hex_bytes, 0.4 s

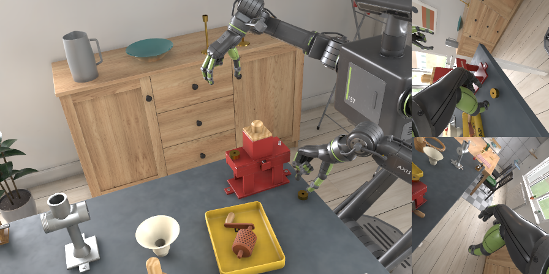R 8 554 1137, 0 100 0, -93 0 -36, 73, tips 15 3 124, 24 90 125, 6 91 125, -10 40 66, -21 40 59. L 201 722 813, -45 88 -17, 35 0 -94, 23, tips 15 -20 124, 15 -73 126, 6 -43 74, -10 -40 66, -21 -39 59. Base. Camera 779, -5 56 82, 100 8 0

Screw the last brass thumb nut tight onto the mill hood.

8008068038008008003E98008008008008008008008008008008008008008008008217FC832800800800C30800800800800800800800800800800800800800800800800800800
